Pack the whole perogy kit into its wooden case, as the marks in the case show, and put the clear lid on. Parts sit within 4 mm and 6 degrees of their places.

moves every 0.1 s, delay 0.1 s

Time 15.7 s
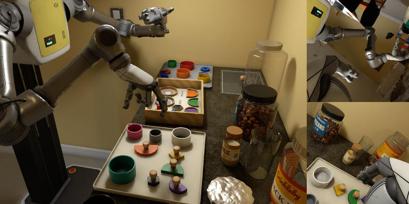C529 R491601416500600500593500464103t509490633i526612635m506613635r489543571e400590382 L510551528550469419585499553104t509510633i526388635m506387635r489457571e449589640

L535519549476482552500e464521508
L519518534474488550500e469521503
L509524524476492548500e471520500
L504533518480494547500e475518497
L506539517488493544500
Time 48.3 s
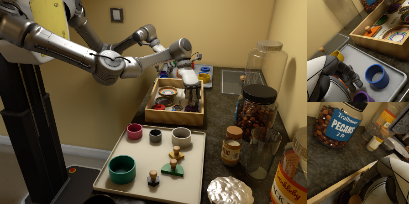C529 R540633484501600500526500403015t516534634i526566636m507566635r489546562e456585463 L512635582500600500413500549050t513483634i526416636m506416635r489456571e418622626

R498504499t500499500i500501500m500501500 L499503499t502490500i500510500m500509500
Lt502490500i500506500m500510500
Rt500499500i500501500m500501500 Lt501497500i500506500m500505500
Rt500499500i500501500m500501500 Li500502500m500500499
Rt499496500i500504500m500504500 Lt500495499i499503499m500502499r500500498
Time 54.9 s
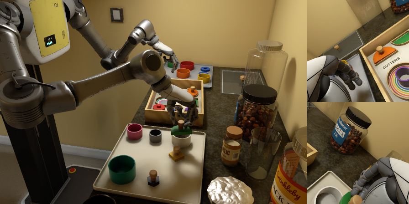C529 R522618426500600500600500497016t516534634i525566635m507567635r489545564e419576385 L514624561501600500401501510060t512488634i526411635m506410635r489456571e431626607

R509499537500481500500t500507498 L497513515
R509499536500482500500t500507498 L499508506500499500500
R508499535501482500500t500507499 L500504501
R508499535501482500500t500507499
R508499535501482499500t500507498
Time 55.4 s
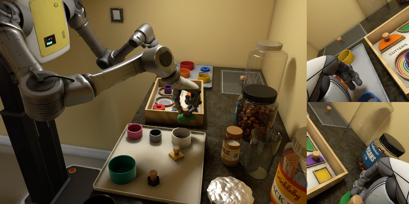C529 R528618445499600500595501533016t516534634i526566635m507567635r489546562e430575392 L514629566500600500400500509060t512488634i526411635m506410635r489456571e427627609

R508498535501482499500t500507498i499498500 L498499500
R508498536501482500500t500507498
R508498537500481500500t500507498e523491522
R508499537500481500500t500507498r500500499e524491525
R509498538501482499500t500507498e524493528
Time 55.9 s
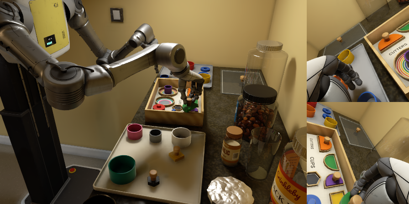C529 R533618463499600500579501561016t516534634i525566635m507567635r489546562e439572400 L513629566500600500400500509060t512488634i526411635m506410635r489456571e427627609

R509498540501482499500t500507498
R510498542500482500500t500507498
R511500545500482500500t500507498
R511502548500482499500t500507498
R510508546500484499500t500507498
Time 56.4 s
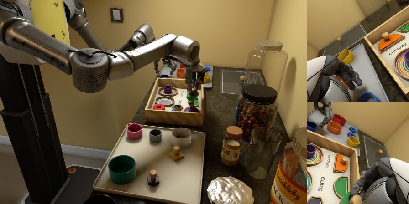C529 R540618486499600501554500584016t516534634i525566635m507567635r489546561e453568419 L513629566500600500400500509060t512488634i526411635m506410635r489456571e427627609

R509514539501488500500t500507498
R504519522501493500500t500507498
R500522506500498499500t500507498
R498518498t499507498
R497511498t499505499i500499499m499496499r500500501
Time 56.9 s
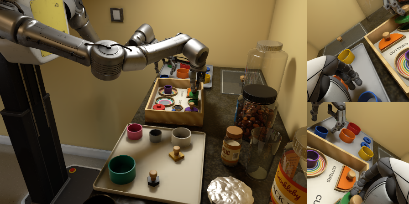C529 R544628503499600501537500593016t516534634i525566635m507567635r489546561e459571439 L513630567500600500400500509060t512488634i526411635m506410635r489456571e427627609

R498504499t499505499r500500502
Rt499505499
Rt499505499
Rt499505499r500499501
Rt499505499
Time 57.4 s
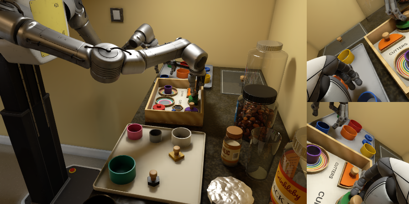C529 R544631503499600501537500593016t516534634i526566635m506567636r489546563e459572440 L513630567500600500400500509060t512488634i526411635m506410635r489456571e426627609

Rt499505499
R498499498t499505499i500499500 L499499498
R498499497t499505499 L499498497
R498499497t499505499
Rt499505499
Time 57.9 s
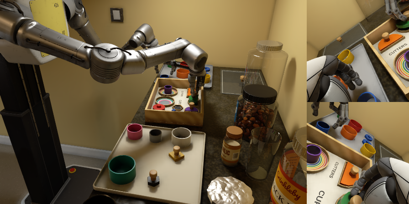C529 R544631502499600501537500593016t516534635i526566635m506567636r489545564e459572439 L514629566500600500400500509060t512488634i526411635m506410635r489456571e427627609

Rt499505499 L498499499
Rt499505499
R498499499500499500500t499505499
R498500499500495499500t499505499 L499502499
R498501500500492499500t498505498 L499506498
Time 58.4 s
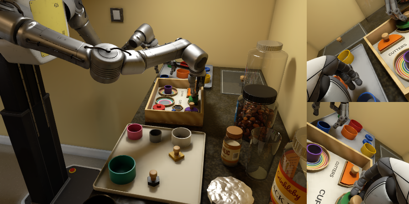C529 R544631502499600501535500594016t516534635i526566635m506567636r489545564e459572439 L513629566500600500400500509060t512488634i526411635m506410635r489456571e427627609

R498502500t498505498 L498509498
R498503499t498505498 L498511499
R497505499t498505499 L498510499
R497505499t499504499m500497499 L499508499t501496500i500502500m500502500
R498504499t500501500i500499500m500499500 L499506499t501493500i500505500m500505500
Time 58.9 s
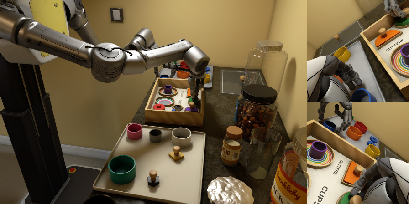C529 R544634502500600501530499595016t516534634i526566635m506567636r489545564e460572442 L513635565500600500400500509060t512487634i526411635m506410635r489456571e424629609

R499503499t500499500i500501500m500501500 L499504500t502490500i500509500m500508500
Lt501495500i500510500m500510500
Rt500499500i500502500m500501500 Lt501496500i499505500m500505500
Rt500499500m500501500 L498499499t500501500i499501500m501500500
Rt500497500i500503500m500503500 Lt500495499i499501500m500500499r500500499
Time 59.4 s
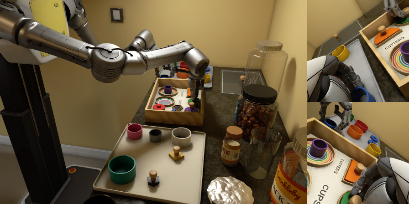C529 R544635502500600501530499595020t516532634i526568635m506569636r489545564e459573443 L513637566500600500400500509044t513480634i525421636m507419635r489456571e422629609

Rt499496500i500504500m500505500r500499502 Lt501492498i500503499m500502499r500500497
R498498499i500504500r500499504 L499498499t500492498m500503499
R498490500r500499505 L499491499t500493499i500504499m500504499r500500497
R497480498m500500499r500500504 L499482499t500494500r500500497
R495473490500502500500t500497499i500504500m500503499r500500503e501487483 L499473499t500494500r500500497e519492502
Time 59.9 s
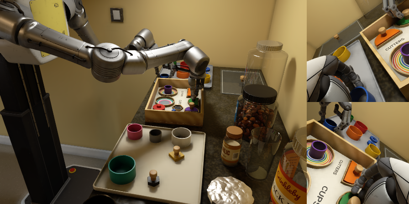C529 R544632502500600501530499595028t515528634i526572635m506574636r489543569e460572442 L513635566500600500400500509042t514478634i526421635m507419635r489456567e423629609

R493471481500505500500t500497500 L499468497t500493499r500500497
R490479466500510500500 L500469485501502500500
R486489454500513500500 L502474470501503500500t500493499r500499498
R485495449500516500500 L503483458500504500500t500493499r500499498
R485498450501518501500r500500501 L504492451500506501500t500493499
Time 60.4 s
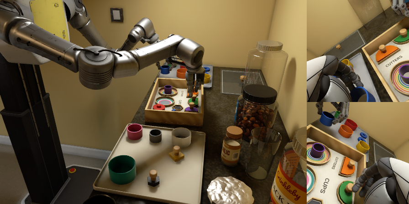C529 R539622485500600500545500589034t514525634i526576635m506576635r489544571e454569423 L514620557501600500401501512042t514479634i526421635m507419635r489456563e435625605

R486499454501518501500 L504498450500506501500t500493499r500499499
R487499457500518500500 L504502451500506500500t500493499
R487500460499518500500 L503508459500505499500t500493499
R487500460500518500500e477501472 L501513468499503499500t500493499
R487499460500517500500 L500513483499502500500t500493499
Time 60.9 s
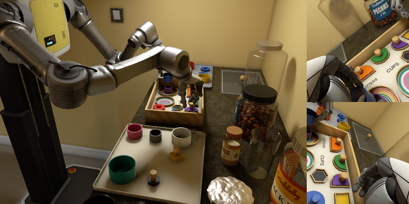C529 R531622459500600500576499566035t514525634i526576635m506577635r489544572e437573397 L516623530500600501403500522042t514479634i526421635m507419635r489455562e444625588

R488499461500518501500 L499509495t500493499
R488500461500518501500 L499504501t499493499
R488500460499518500500 Lt499493499
R488500459499518500500 Lt499493499m500503500
R487499457500518500500 Lt499493499
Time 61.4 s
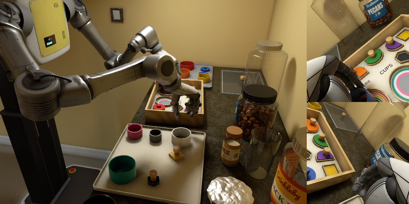C529 R525622439500600500592500539035t514525634i526576635m506577635r489544572e425574388 L516626529500600500403500524042t514479634i526421635m507419635r489455562e443625588

R486500454500517500500 Lt499493499
R486503452499516500500 Lt499493499
R487508455499515500500 Lt499493499
R488512462500512500500 Lt499493499m500504499
R492512477500507500500 Lt499493499
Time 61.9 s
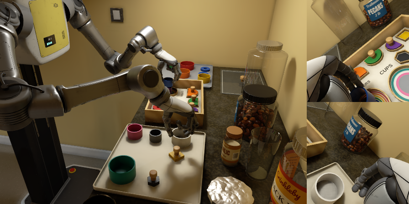C529 R518625414500600500600500509035t514525634i526576635m506577635r489544572e411575379 L516625529500600500403500524042t514479634i526421635m507419635r489455562e443625588

R497509491499503500500 Lt499493499
R499504499 Lt499493499
R499501502 Lt499493499
R499499502 Lt499493499
Lt499493499
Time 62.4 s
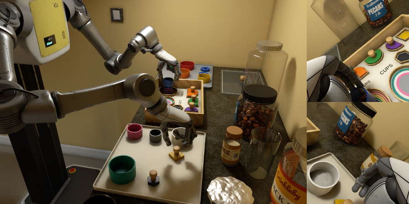C529 R517628409500600500600500505035t514525634i526576635m506577635r489544572e407577378 L516626529500600500403500523042t514479634i526421635m507419635r489455562e443625588

Lt499493499
Lt499493499
R500499503 L499500502t499493499
R500499504 L500500503t499493499
Lt499493499
L499499502t499493499
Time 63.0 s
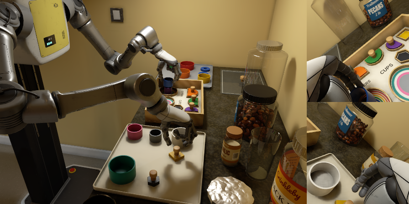C529 R517628410500600500600500505035t514525634i526576635m506577635r489544572e408577378 L516626529500600500403500523042t514479634i526421635m507419635r489455562e443625588

Lt499493499
Lt499493499
Lt499493499
R499500501 L499502501501500499500t499493499
R499502501500501500500 L499504501t498493499
R499504501 L499506501501499500500t498493499
R499505501500500500500 L499508501t498493499
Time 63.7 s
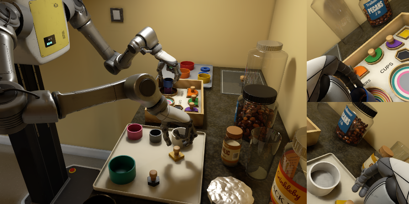C529 R517629410500600500600500504035t514525634i526576635m506577635r489544572e408578379 L516627529500600501403500523042t514479634i526421635m507419635r489455562e442626589

R499507501 L499510500t498493499
R499509501 L499512501t498493499
R499509501 L499512502t498493499i500503500
R499507501t500502500i500499500m500499500 L499511501t499494499m500503499
R499505502t501506500i500496500m500496500 L499509501t499498500i500501500m500501500
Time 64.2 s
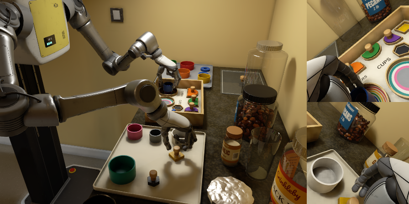C529 R517634409500600500600500504035t514525634i526576635m506577635r489544572e407580380 L516633529500600502403500523042t514479634i526421635m507419635r489455562e440627589

R499504502i500492500m500492500 L499507501t500501500i500500499m500499500
Rt501505500i500490500m500490500 L499504501i500499500
Rt501504500i500495500m500496500 L499501501t500501500i500499500m500499500
Rt501504500i500496500m500496500 Li500498500m500499500
Rt500502499i499500500m500499500r500500499 Lt500502500i500497500m500497500
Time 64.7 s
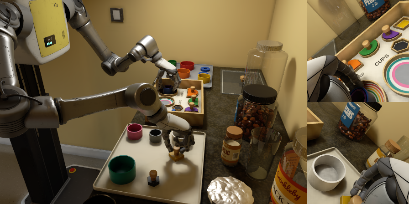C529 R517636410500600500600500504018t515532634i526567635m506567635r489544572e407581380 L516636529500600502403500523045t513480634i526420635m507418635r489455562e438628590

Rt500503499i499499500m500498499r500500497 Lt499504500i500495500m500495500r500501502
R499498501t500503499 L499498501m500497500r500501505
R499491501t500505499i500497499m500496499r500500497 L499492501r500501506
R499483501t500505499r500500497e504489497 L499483501r500501506
R500474502500499500500t500505499r500500497 L499475504t499503500i499496500m500497500r500501504
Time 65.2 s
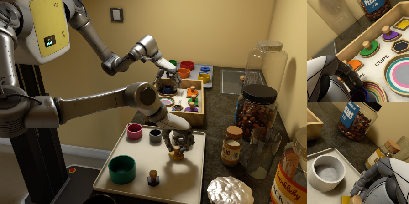C529 R517635410500600500600500504017t516533634i525566635m506567635r489544569e407580380 L516635529500600502403500523054t513484634i526415635m507414635r489456567e438628590

R500469505500497500500t500506499r500501497 L500470509501500500500t499506500i499493500m500494500e517490502
R504469518500493500500t500506499 L502475525502498500500r500500501e513490512
R510474533500488501500t500506499r500501498 L504484541502496500500i500497500
R513482542500485501500t500506499 L505492550503495501500r500500501
R513490543500483500500t500506498 L505497552504494501500
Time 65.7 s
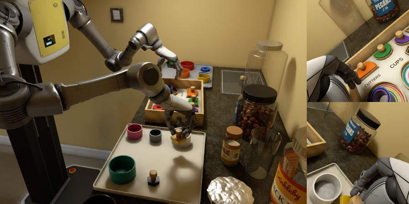C529 R520619419500600500598500518016t516533635i526565635m507566635r489545564e415572380 L518622542500600504402500519066t512490634i525408635m507408635r489457571e443623597

R512495541500483500500t500506498 L504498551504493501500
R511497538501483500500t500506498m500496498 L504498549505493501500
R511498537501483499500t500507498i500497499r500501499 L504499549505492500500
R511499537501483499500t500507498 L504500550505492500500
R511499538500483500500t500507498r500501499 L504500550506492500500
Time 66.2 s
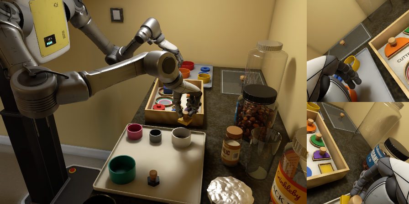C529 R527618438500600500589500546016t516534634i526565635m507566635r489545563e426571387 L521622567498599511400497507066t512490634i525408635m507408635r489457571e440621608

R511499539500483500500t500507499r500500499 L504499550506492500500
R512500542501483500500t500507499 L504499550506492500500
R513503543501484500500t500507499i499498500 L504500550506492500500e494490524
R511510538500487499500t500507498 L504499549505493499500
R509516531500490499500t500507498 L504499549505493499500
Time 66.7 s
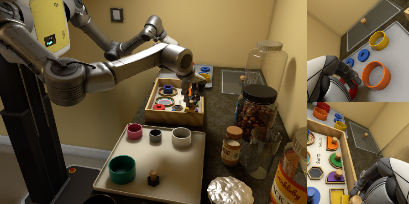C529 R536619463499600501568500573016t516534635i526565635m507566635r489546562e443571404 L525622598495597522401497490066t512490634i525408635m507408635r489457571e435616623

R504520517t500507498 L503501548505494499500
R500520504t499506498i500497499 L503504546504495499500
R498517498t499506498 L502509541504495499500
R498510498t499506498 L501514532503496499500
R498505499t499507498 L501514519502498499500
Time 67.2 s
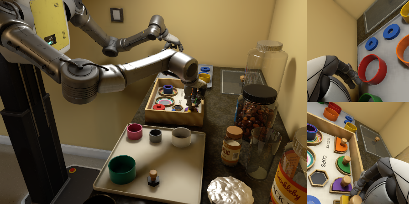C529 R538630469499600501563500578016t516534634i526565635m507566635r489546562e445575410 L527626623493596528402499479066t512490634i525408635m507408635r489457571e430613632

Rt499507498e503497502 L500510507
R499499499t499507498 L499505500
Rt499507498 L498500499501500500500
R498499499500499500500t499507498
Rt499507498
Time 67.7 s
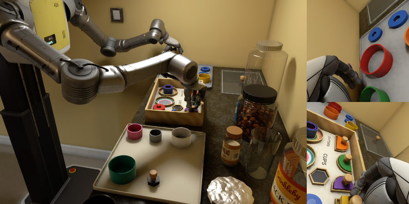C529 R538631469499600501563500578016t516534634i526565635m507566635r489546562e445574409 L528630627493595529402500478066t512490634i525408635m507408635r489457571e428613632

Rt499507498 L499499499
Rt499506498
Rt499506498
R498499498t499507498 L499498498
R498499497t499507499 L499498497
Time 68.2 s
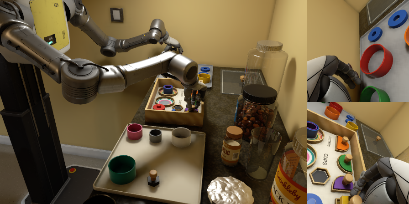C529 R538631469499600501562500578016t516534634i526565635m507566635r489546562e445574409 L528630627493595529402500478066t512490634i525408635m507408635r489457571e428613632

Rt499507499
Rt499507499
Rt499507498
Rt499507498
Rt499507498 L498500499t500499500i500501500m500501500
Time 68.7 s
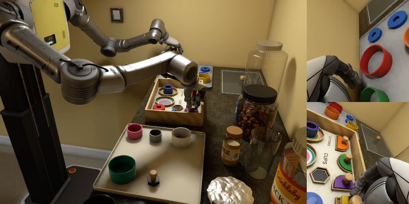C529 R538631469499600501563500578016t516534634i526565635m507566635r489546562e445574409 L528629626493595529402500478066t512490634i525408635m507408635r489457571e429613632

R498500499501499500500t499506498 L499502497t500497500i500503500m500502500r500500499
R498501499501498500500t499506498 L499505496t500501500i500501500m500501500
R498502499t499507498 L499508498t500500499r499500500
R498503499t499507498 L499510499r500500501
R498504500t499507498 L499509499
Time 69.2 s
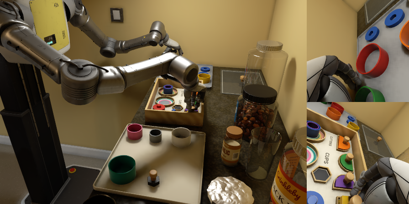C529 R537632469499600502561499579016t516534634i526565635m507566635r489546562e445575409 L528634626493595529402500478064t512489634i525409635m507409635r489457571e427615631

R499505500t499504499i500499500m500497499 L499507499t500498500i500503500m500503500
R499505499t500501500m500499500 L498505499t501494501i500505500m500505500
R499504499t500499500i500501500m500501500 L498503499i500505500m500505500
R498502499 Lt501495500i500505500m500505500
R498500499t500499500i500501500m500501500 Lt500501500i500505500m500501500
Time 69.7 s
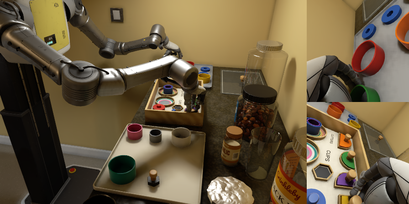C529 R538635469499600502561499579018t516532634i526566635m507567635r489546562e445576410 L528637625493595529402500478055t513485634i525414635m507414635r489457572e426616630

Rt500499500i500502500m500501500 Lt500498500i500501500m500501500
Rt499497500i500504500m500504500 L499499500t500493499i500501500m500503499r500500497
Rt499496500i500506500m500505500r500499503 Lt501491499
R498496499r500499506 L499496499t501492499i500503500m500504499r500500497
R498488499r500499506 L499488499t500493500r500500497
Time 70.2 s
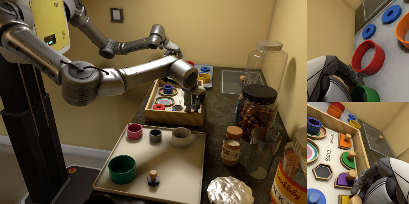C529 R538635469499600502561499579025t515530634i526571635m507572635r489545564e445576410 L528637626493595529402500478052t513484634i526415635m507414635r489457569e426616630

R498480496t500498500i499502500m500501500r500499505 L499478498t500493500m500505500r500500497
R495473489t499497500i499504500m500503500r500499503 L498469494499502500500t500493499m500505499r500500497e511490506
R490472480m500503500r500499502 L497466485498506500500t500493499r500500497
R483481466i500502500r500500502 L495471470498510500500
R478491455 L493479456499513500500t500492499r500499498
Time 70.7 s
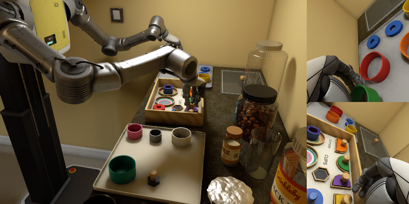C529 R535623463500600501561499579034t514526634i525576635m507576635r489543570e443571404 L528624621495596528401500484052t513484634i526416635m507415635r490457564e430612632

R477496450 L493486449499515500500
R478499451500501501500 L493493448498516501500
R478499452 L493498450498517501500t500493499r500499499
R478499452e473492475 L494500452498518500500
R477499452499501500500e475491477 L493500453498519500500
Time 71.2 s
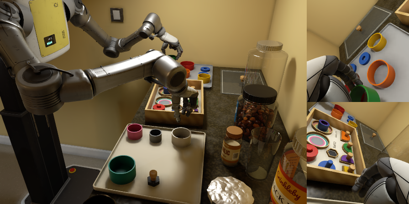C529 R523622436499600501562499578034t514525634i525576635m507576635r489544572e428569388 L524619594503596526401499514052t513484634i526416635m507415635r489455562e434614627

R478499452e475493480 L493499453498519500500
R478500452e476494483 L493499454499518499500
R478500452e477493485 L494500455499518499500
R478499451 L494500454499519500500
R478500452500501500500 L494500453500518500500
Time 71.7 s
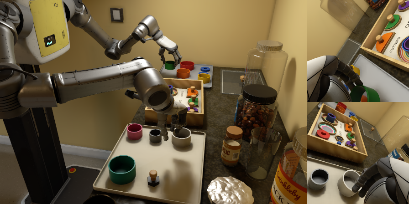C529 R509622407500600501563499578034t514525634i525576635m507576635r489544572e409564375 L520619566513597522414500551052t513484634i526416635m507415635r489455562e439615621

R478501453 L493500451501518499500
R479503454 L493500450500518499500
R480509459 L493501449500516499500
R484512467499500501500 L493504451501514499500
R491511481 L494509456501512499500
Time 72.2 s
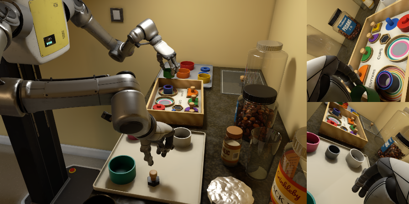C529 R499625385500600501563499577034t514525634i525576635m507576635r489544572e399563371 L517619541521596520432500573052t513484634i526416635m507415635r489455562e446615612

R496508494 L496512466500509499500
R498503501 L497512483499505500500
L498509497499502500500
hold
R499499501
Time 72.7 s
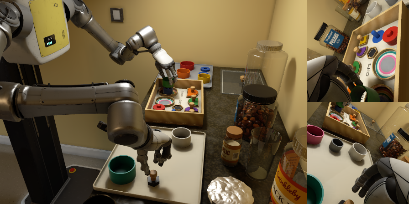C529 R497628382500600500563500577034t514525634i525576635m507576635r489544572e398564370 L516625529524595518440500580052t513484634i526416635m507415635r489455562e448617605

hold
hold
hold
hold
R499498503 L499499503
